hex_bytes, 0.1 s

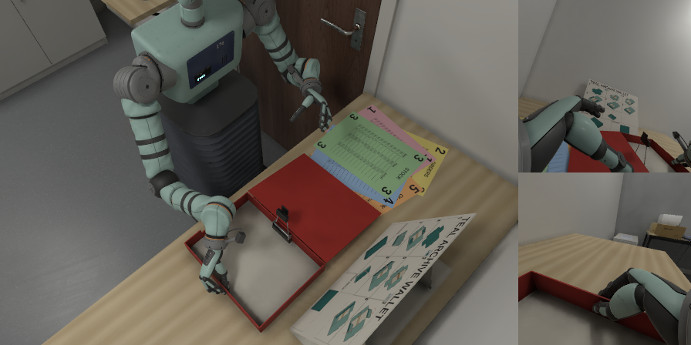R -163 1017 327, 40 79 -46, -76 0 -65, 0, tips 13 34 105, 19 43 106, 5 44 105. L 78 860 749, -49 28 -83, -80 25 55, 81, tips 13 10 103, 18 -89 104, 3 -89 105. Base. Camera 1048, -6 83 56, 100 7 0

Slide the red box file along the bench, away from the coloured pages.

8148CC81080B7FC7F5FEF800800800800800800800800800800800800800800800000800800800800800800800800800800800800
